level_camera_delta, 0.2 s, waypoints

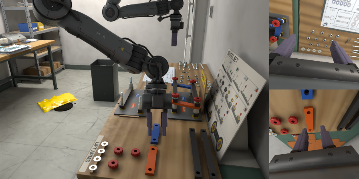R 68 386 576, -1 88 -47, 100 1 0, 34. L 227 217 1239, 0 100 0, 19 0 98, 94. Base. Camera 1267, 0 38 92, 100 1 0

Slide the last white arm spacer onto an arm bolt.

R510513447494501500500 L500500500 B500500500
